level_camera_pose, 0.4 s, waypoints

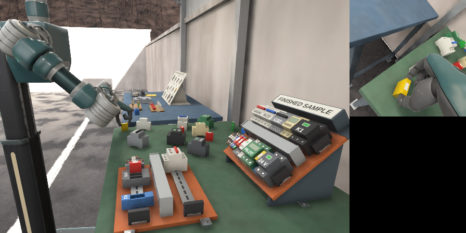R -276 348 1123, -1 100 0, 83 0 56, 21, tips 15 21 125, 15 70 126, 6 44 74, -10 41 65, -21 39 60. Base. Camera 390, 0 27 96, 100 0 0
R431587531499600500583500556021t500500500i500500500m500500500r500500500l500500500 B500500500

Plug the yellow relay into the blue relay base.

R431582531499600500583500556004t502517496i503482495m500500495r500500495l501501495
